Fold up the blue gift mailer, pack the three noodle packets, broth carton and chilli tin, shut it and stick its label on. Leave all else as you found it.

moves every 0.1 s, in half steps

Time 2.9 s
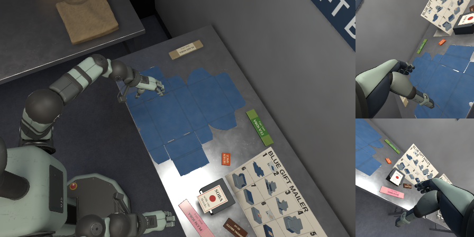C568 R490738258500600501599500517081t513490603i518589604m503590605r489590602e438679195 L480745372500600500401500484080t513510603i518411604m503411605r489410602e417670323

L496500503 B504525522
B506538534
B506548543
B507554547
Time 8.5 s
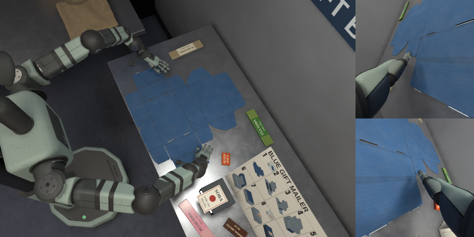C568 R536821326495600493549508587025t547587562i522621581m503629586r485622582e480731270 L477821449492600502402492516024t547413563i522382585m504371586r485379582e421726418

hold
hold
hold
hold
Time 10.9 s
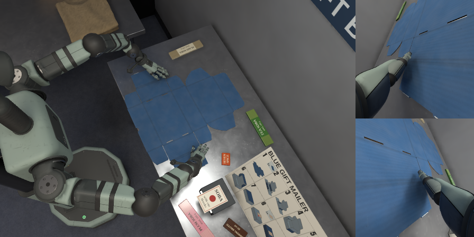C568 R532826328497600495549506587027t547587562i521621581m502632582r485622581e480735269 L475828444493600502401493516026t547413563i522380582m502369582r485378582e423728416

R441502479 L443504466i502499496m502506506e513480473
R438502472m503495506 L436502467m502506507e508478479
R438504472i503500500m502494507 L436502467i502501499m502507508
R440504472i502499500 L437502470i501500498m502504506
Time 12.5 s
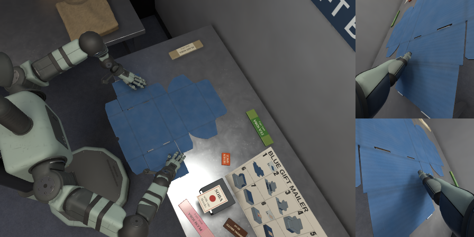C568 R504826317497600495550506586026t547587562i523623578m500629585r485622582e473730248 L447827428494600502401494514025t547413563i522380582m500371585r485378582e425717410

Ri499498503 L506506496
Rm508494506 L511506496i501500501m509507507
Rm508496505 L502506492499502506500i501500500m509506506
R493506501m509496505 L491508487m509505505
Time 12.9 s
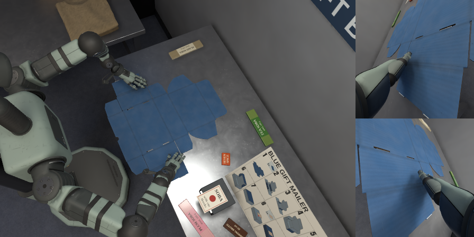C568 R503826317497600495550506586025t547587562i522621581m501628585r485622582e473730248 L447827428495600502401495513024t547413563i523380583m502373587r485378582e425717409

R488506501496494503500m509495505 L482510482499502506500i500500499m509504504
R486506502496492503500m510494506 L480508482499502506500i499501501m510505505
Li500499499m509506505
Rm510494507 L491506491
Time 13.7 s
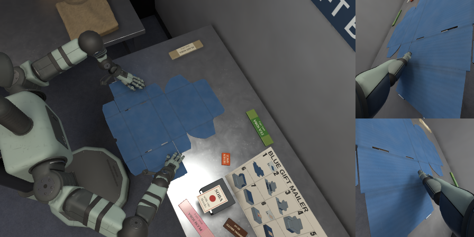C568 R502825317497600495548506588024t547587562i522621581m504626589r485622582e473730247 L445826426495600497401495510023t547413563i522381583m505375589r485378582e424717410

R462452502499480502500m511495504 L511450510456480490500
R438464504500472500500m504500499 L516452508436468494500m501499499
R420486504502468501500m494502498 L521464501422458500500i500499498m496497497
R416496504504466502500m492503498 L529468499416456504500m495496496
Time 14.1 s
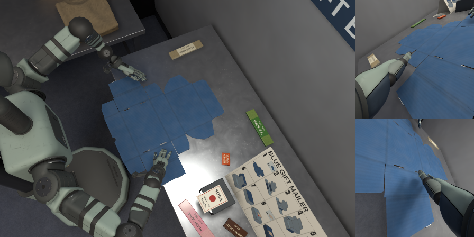C568 R488819318498600496529505596023t547587562i523621581m509625590r485622582e470727242 L450816426505586449401496484022t547413563i522381584m509375590r485378582e414716424

R418500505504466500500m493505496 L532466502416456504500i500500499m494495495e447544565
R417500507506464501500 L532462507416454504500i500500499e448550557
R417500507506466501500e496512494 L533458509415456506500i500500499m497498498
R418498510504466500500m499501498e502510501 L535458515415458510500i500497496
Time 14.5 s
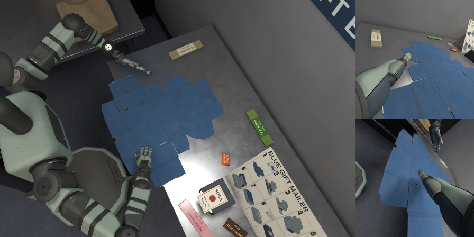C568 R470819320499600499503501600025t547587562i522621581m504629586r485622582e468728239 L458806426525540412411472463023t547413563i522383586m504371586r485378582e402725437

R419498512504466500500m500502498 L537462520415460515500
R418500514504466500500m500501499 L539468525414462519500
R425510513504468500500m500499500 L539476530414466521500
R446530512504472500500m500499501 L539482534414470523500
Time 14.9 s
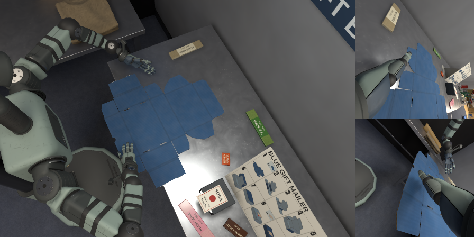C568 R454821323500600502478498597025t547587562i522621581m504629586r485622582e470729243 L468798432547487413428437471024t547413563i522382584m504371586r485378582e393738443

R467550509502478501500 L539488539413472525500
R482556505502488501500 L539498543411474528500
R495552502502496501500 L538506545411474528500
R504550500m500499501 L536514546412474527500
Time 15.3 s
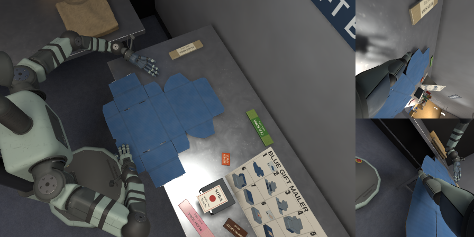C568 R451833324499600503470497595025t547587562i522621581m504630585r485623581e474736250 L477798443568451446447416510024t547413563i522382584m504371586r485378582e389756442

R506544501 L536516535423476523500
R502524501 L541512497456488514500
R500506500 L551502458486498502500
Rr499498502 L554498444498502499500
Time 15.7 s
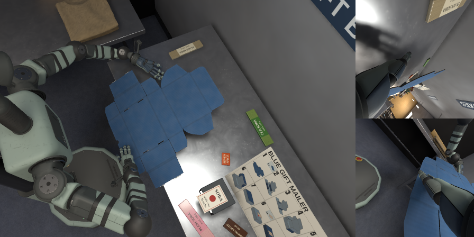C568 R452837325499600503470497595025t547587562i522621581m504629586r486623581e475740253 L487800441576445466453417530024t547413563i522382584m504371586r485378582e392766436

L553500441501504498500
L552500443501504498500
L552502443500506500500
Rr498498503 L552500443500506500500
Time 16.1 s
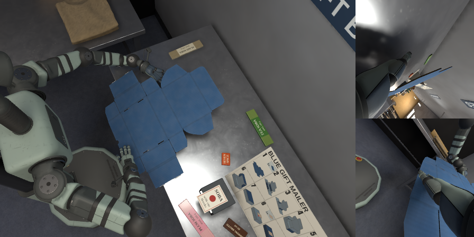C568 R452837325499600503469497595025t547587562i522621581m504629586r486623581e475740253 L499801429574444463454417532024t547413563i522381584m504371586r485378582e400768430

R499492497r498497503 L544502450
R494470495 L523500471
R492448498500506500500e489476472 L505498489
R498436508504514502500 Li501500500
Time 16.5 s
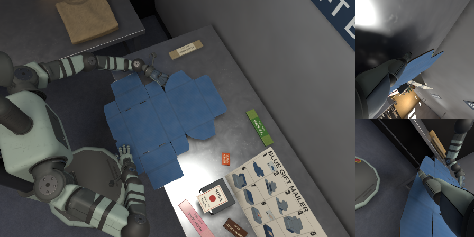C568 R451829325499600504473496596025t547587562i522621581m504629586r484620584e474737249 L504801424574444463454417532024t547413563i522381584m504371586r485378582e404770425

R513442519508520502500r500501499 Lt502500500
R538470540517522501500r501502498 Li500500499
R562494561523524502500 Lt501500500
R572504568523526502500 Lt499499500i500499499
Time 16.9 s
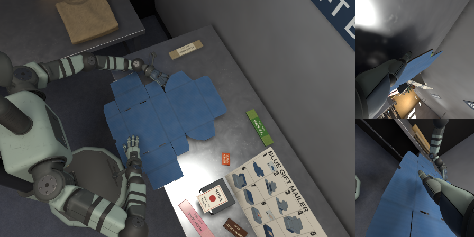C568 R461824335499598518490482598025t547587562i522621581m504629586r485621582e473736247 L504801424574444463454417532023t548413562i522383586m504371586r485378582e404770425

R569508569523526502500 Lt498499500i500496496
R557520561521524501500
R546532548518520500500
R530546530513512500500 Li500500499
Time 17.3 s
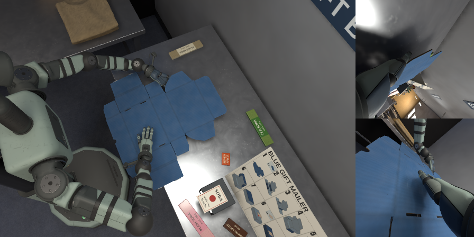C568 R474829348502595531506468595025t547587562i522621581m504629586r485621582e476744255 L504801424574444463454417532024t547413562i522380583m504371586r485378582e404770425

R515552516507506499500e500550524 Lt501500500i500500499
R505546504
R498538499 Li500500499
R497528496r499498502 Lt498499500i501497496
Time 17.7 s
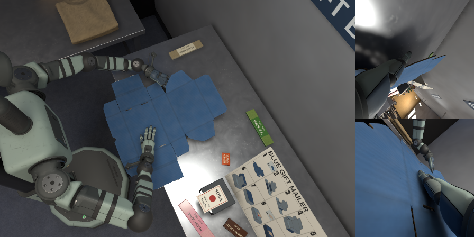C568 R475836349503593537507463593028t547587562i523623578m504633580r486625577e476752258 L504801424574444462454417532023t548413562i522383586m504371586r486378581e404771425

hold
Rt499500500i500496505m499496505r499497504 Lt499500500r499501501
Ri500495506m499495506r499496505
R495516496m498494507r499496506 L496490489505504494500
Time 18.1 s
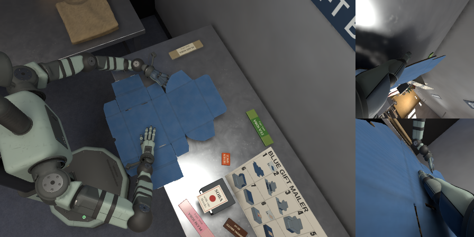C568 R475836350504593538507462592028t546587562i523624577m504633580r486625577e475753258 L504801424573444462453418532023t546413562i522382584m504371586r486378581e404771425

R497520496t502500501i500494507r499495506 L485468462525512476500r499501502
R497524496i500494507m498494508r499495507 L469448439541520460500i500498497
Ri500494508m499494508r499493508 L453438444547526452500
Rt499500501i500493508m499493508 L438440453547530452500r496502502e493464528
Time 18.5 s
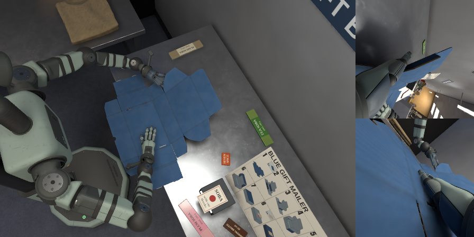C568 R476836350504592539507461592028t547588562i522623578m503632581r485624579e475753258 L495790413547442433433428516023t547413562i522382584m504371586r487377581e405765428

R494520495i500494508m499491510 L430446456549532453500r496503503e483450541
Ri500493508m499490511r499493509 L424452459549532453500r496503503e475444543
Rt501499501i501492508r500492509 L419464461549532453500r498501501e469448541
L415476464550532451500r499501501e470450535
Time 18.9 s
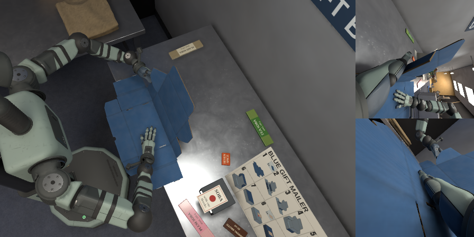C568 R476836350504592539507460592026t547587562i522622580m503631583r485623580e475754258 L477783404510463408413451511023t547413562i522382584m504371586r483378582e400753437

Rt501499501i501492508m500489511r500491509 L411492468549532448500t499500500r500501501e477454525
Rm500489511 L412504471547534449500t500500501e482456518
Rm500489511 L415516475547534449500r501501501e489456513
Ri501493508m500489511r500492508 L417526478547534449500t501500500e501450507
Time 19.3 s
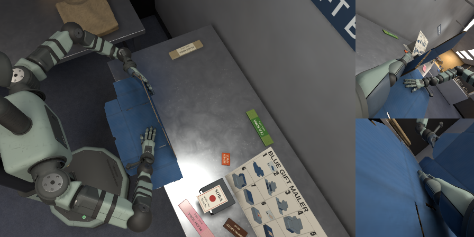C568 R476836350504592540507460591026t547587563i522621580m503630584r485622581e475754258 L457786398478500402404482522024t547413563i522382584m504371586r483378582e395742442

L421538480547532447500r502501501e514446498
Rt500500499m500489512 L427548481547528447500e525442485
Ri501492508r500492508 L431558482547522447500r502502502e529444481
Ri501493508m500488512 L436568485546520446500
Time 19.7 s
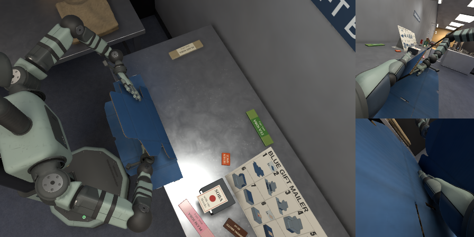C568 R476836350504592540507460591026t547587562i522621581m504630585r485622581e475754258 L441798395469544416408510539024t547413562i522382584m504371586r485377580e400730440

Rm500490511 L452574490542518449500
Ri501493507m500489511r501492508 L466570497534516456500r501503503
Ri501493508 L482540500519510478500
L494514499507504495500r499505506
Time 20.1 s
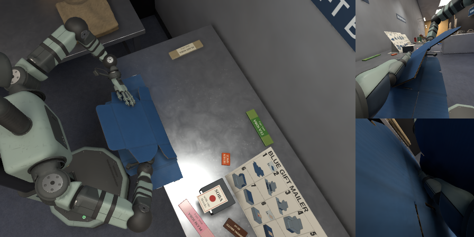C568 R476836350504592540507460591026t547587562i523621581m504630585r485622582e475754258 L436810394477567429417524550024t547413562i522381584m504370585r487375577e405728436

Ri501493507 Lr499506508
Rm500489510r500492509 Li500498497r498507509
Li500498497m500501502
Ri501494506 L504490500492498512500i500500499r498507508
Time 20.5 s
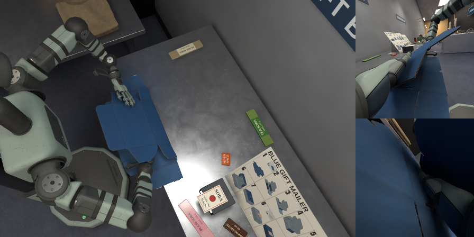C568 R476836350504592540507460591026t547587562i523621581m504629585r485622582e475754258 L436810394477567429417525550024t547413562i522381584m504370585r486376579e405728436

Ri501493507m500488511r501489510 L522454504475490534500r498508509
Ri501492507r501488511 L540424510459484554500i500500499m500501500r498507508
Rr501489510 L554420521452478559500i500497496r498505506e445528536
Rm500488511r500493507 L561428536449476560500r499504504e441554536
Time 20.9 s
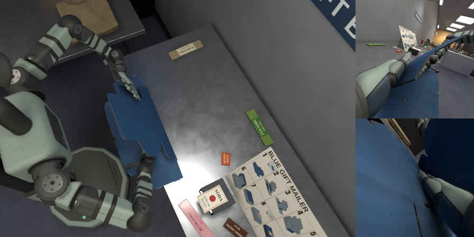C568 R476835350505592540507460591025t547587562i523620582m504628586r485621583e475754258 L445794397469532410406503533022t547413562i522383586m504373589r485382586e398731441

Ri500492507m499488511 L564440553450474558500m500501500r499500500e447572528
Rr500493506 L564452561451472556500m500501500r500500499e457580515
L564464570452468555500m500497496r500498498
L560474578453468551500r501497497
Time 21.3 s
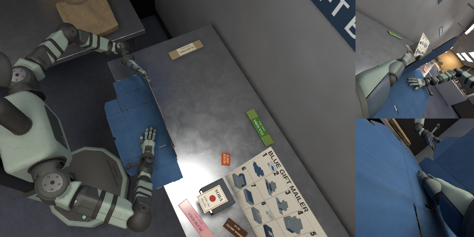C568 R476835350505592540507460591025t547587562i523619582m504628586r485621582e475754258 L460783411486487402406471517021t547413562i522382585m504375591r484382586e388747445

L549484583459472545500r501497496
Ri501493507m500487512r500492507 L535492585465476536500r501498497
L520498587473480529500
L507500579479486521500m500501500
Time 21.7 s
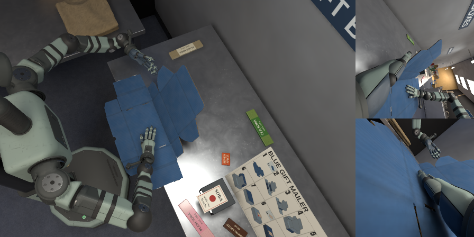C568 R476835350505592540507460591025t547587562i523620582m504629586r485621582e475754258 L466781430509463407414450511022t547413562i522382585m504374589r485379582e385761442

L501500545m500497496
Ri500493508 L502500510497498501500m500497496
Rr501493507 L502498496
hold
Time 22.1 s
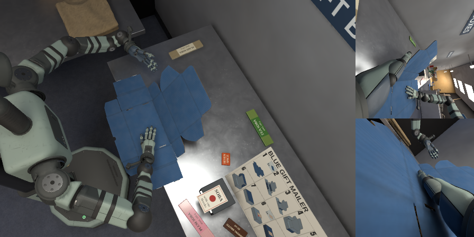C568 R476835350504592540507460591025t547587562i522620582m504629586r485621582e475754258 L466781434512461409415449511022t547413562i522382584m504374589r485379582e385764441

Ri501494507
Ri501494506m500488512r501493508
hold
hold
Rr500494506 L503500499
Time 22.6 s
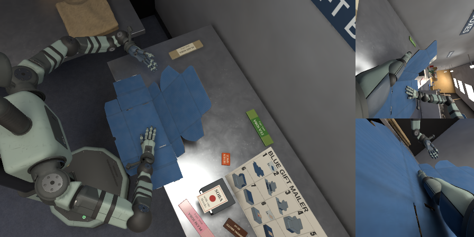C568 R476835350504592540507460591025t547587562i523620582m504629586r485621583e475754258 L466781433512461409415449511022t547413562i522382584m504374589r485379582e385764441

hold
Rm500489511
Ri500495505m500489510
Ri500495504r500495505 L498500499
R490510489485500504500i500495504 L477508493519512484500
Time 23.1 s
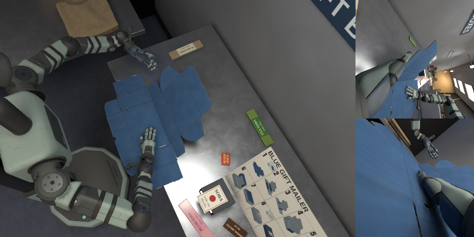C568 R476835350504592540507460591025t547587562i522620583m504628586r485621583e475754258 L466782433510462408414450511022t547413562i522382584m504374589r485379582e385764441

R485484484485502504500i501495504 L448516484544530459500
R468472474492506503500i501496503m500490509r501496504 L433522479557540445500
R445470458503512499500i501499499m500492507r501500500 L431522478561544443500
R428478448510508498500i500504495m500498502r500504496 L432522481561544443500
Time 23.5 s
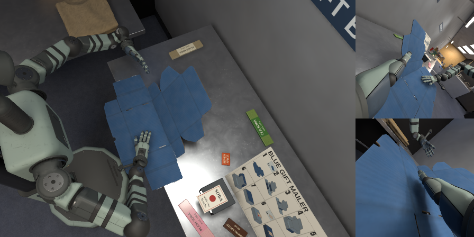C568 R468830344506592540513460591016t547587562i523613589m503618596r486617587e473751251 L451788430474507404405480524022t547413562i522382584m504374589r486379582e387764440

R421496442512498499500i500506494m500506495r500505495 L439522484561542443500e506466512
R434506453511494501500m500510490 L460520485548536454500e507460512
R455506469506494501500m500509491r500502498 L485516484529526472500e514474502
R466506479504496500500t499501500i500503497 L498518481518518480500e520488496
